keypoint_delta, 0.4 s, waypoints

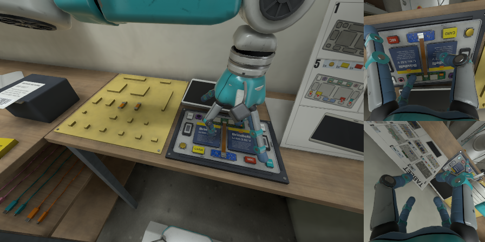R 259 -122 234, 27 96 4, -94 26 23, 60, tips 0 -37 123, 36 0 123, 0 36 123, -36 0 123. L 98 223 202, -1 100 -3, -90 -2 -43, 57, tips 0 38 124, 93 0 111, 0 -33 124, -96 0 108. Base. Head 13 46. Camera 260, 0 72 70, 100 0 0

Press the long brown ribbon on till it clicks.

R500500500496501501505499499t500500500i500500500m500500500r500500500 L502500507518499491479500505t500491498i502500498m500507498r500500501 E499499
